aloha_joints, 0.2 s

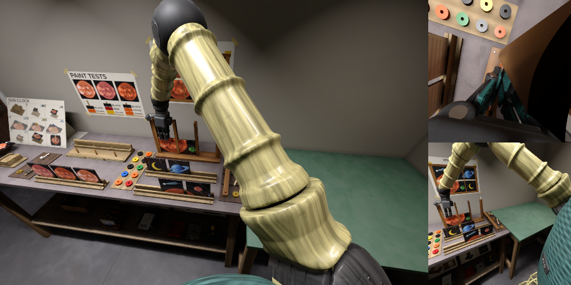R joints 128 4 -6 79 9 -45 123, 902 -308 118, 9 5 -99, 70 -72 2, 7. Torso joints 617. Base. Head -38 37. Camera 119 -54 661, 63 -49 -60, -62 -79 0
[2.234, 0.068, -0.109, 1.381, 0.154, -0.777, 2.146, 0.06, 0.617, 0.000, 0.000, 0.000, -0.663, 0.646]

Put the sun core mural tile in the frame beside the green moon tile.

[2.236, 0.067, -0.109, 1.385, 0.154, -0.776, 2.146, 0.19, 0.617, 0.000, 0.000, 0.000, -0.663, 0.646]
